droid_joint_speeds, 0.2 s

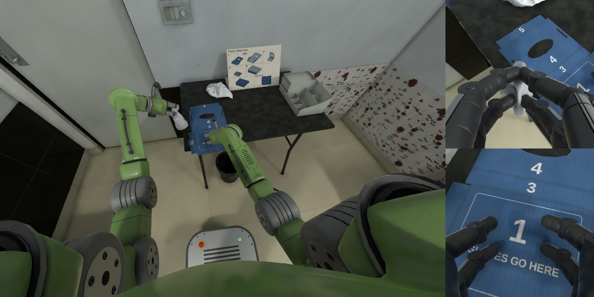R joints -17 -24 83 37 21 -62 100, 625 -17 780, 64 26 -73, 38 -93 0, 47, tips 18 -31 146, 18 31 147, -18 32 147, -18 -34 147. L joints 8 4 68 47 60 -99 83, 692 165 929, 60 -40 -69, -56 -83 0, 0, tips 18 4 147, 18 -5 148, -18 -11 149, -18 7 147. Torso joints 590. Base. Head -7 56. Camera 102 -9 1425, 55 -7 -83, -12 -99 0

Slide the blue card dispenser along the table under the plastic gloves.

[-0.39, 0.18, -0.10, -0.10, -0.36, 0.09, 0.43, 0.63, 0.000, 0.000, 0.000, 0.000, 0.000, 0.000, 0.000, 0.000, 0.000, 0.000, 0.006, 0.000, 0.00, 0.00, 0.00, 0.00, 0.00, 0.00, 0.00, 1.00, 0.000, 0.000, 0.000, 0.000, 0.000, 0.000, 0.000, 0.000, 0.000, 0.000, 0.000, 0.000, 0.000, 0.000, 0.000, 0.00, 0.00, 0.00]
